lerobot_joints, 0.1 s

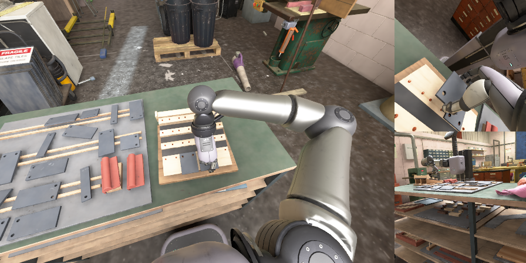R joints 98 52 92 122 -58 -100 -102, 331 -109 913, 23 -2 -97, -97 8 -23, 47, tips 13 -1 105, 13 79 105, 5 38 52, -9 36 46. Torso joints 681. Base. Head -14 53. Camera 123 -22 1346, 59 -15 -80, -25 -97 0
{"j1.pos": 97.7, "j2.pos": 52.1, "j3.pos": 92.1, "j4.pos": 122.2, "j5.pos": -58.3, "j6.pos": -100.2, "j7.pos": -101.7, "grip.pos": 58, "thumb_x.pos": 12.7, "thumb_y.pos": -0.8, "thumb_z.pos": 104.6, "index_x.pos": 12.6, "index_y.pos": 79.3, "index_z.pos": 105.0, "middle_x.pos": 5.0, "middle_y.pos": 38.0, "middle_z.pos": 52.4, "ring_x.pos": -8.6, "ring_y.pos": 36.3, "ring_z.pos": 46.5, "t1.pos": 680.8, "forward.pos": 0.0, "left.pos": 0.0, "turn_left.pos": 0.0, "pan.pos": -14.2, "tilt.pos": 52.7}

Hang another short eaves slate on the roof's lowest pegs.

{"j1.pos": 97.8, "j2.pos": 52.0, "j3.pos": 92.1, "j4.pos": 122.2, "j5.pos": -58.2, "j6.pos": -100.3, "j7.pos": -101.6, "grip.pos": 40, "thumb_x.pos": 13.3, "thumb_y.pos": 11.1, "thumb_z.pos": 105.4, "index_x.pos": 12.5, "index_y.pos": 66.7, "index_z.pos": 105.9, "middle_x.pos": 5.0, "middle_y.pos": 38.0, "middle_z.pos": 52.3, "ring_x.pos": -8.6, "ring_y.pos": 36.3, "ring_z.pos": 46.4, "t1.pos": 680.8, "forward.pos": 1.0, "left.pos": -16.1, "turn_left.pos": 0.0, "pan.pos": -14.2, "tilt.pos": 52.7}
